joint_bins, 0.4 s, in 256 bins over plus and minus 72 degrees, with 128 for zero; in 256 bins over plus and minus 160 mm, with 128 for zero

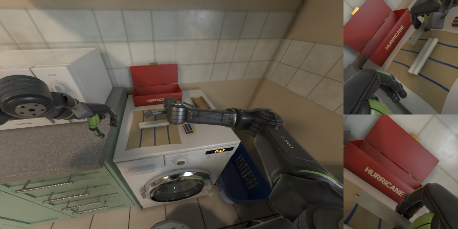R joints 78 37 -81 112 19 -84 82, 580 -121 923, 43 -5 -90, 89 -11 44, 9, tips 15 37 123, 23 60 125, 6 61 124, -10 43 56, -22 42 50. L joints 116 53 -100 120 86 -62 39, 447 135 994, 1 0 -100, -85 53 -1, 42, tips 15 -19 124, 24 -75 125, 6 -75 125, -10 -40 66, -22 -39 60. Torso joints 327. Base. Camera 105 -21 1306, 75 -19 -64, -25 -97 0

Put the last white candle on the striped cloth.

122 107 119 132 110 105 142 0 128 129 128 128 127 128 128 128 128 128 128 128 128 128 128 128 128 128 128 129 128 128 112 128 128 128 128 128 128 128 128 128 128 128 128 128 128 128 126 128 128 128
